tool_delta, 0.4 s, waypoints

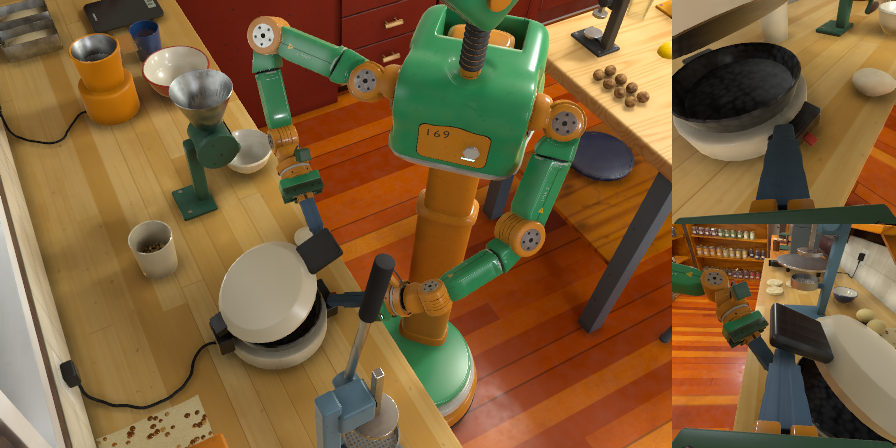R -28 1023 796, 35 38 -85, -93 0 -38, 0. L -3 1149 738, -82 50 29, 34 1 94, 0. Camera 1202, 0 77 63, 100 0 0

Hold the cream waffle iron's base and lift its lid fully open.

R567546477492497504500 L490500504500496500501
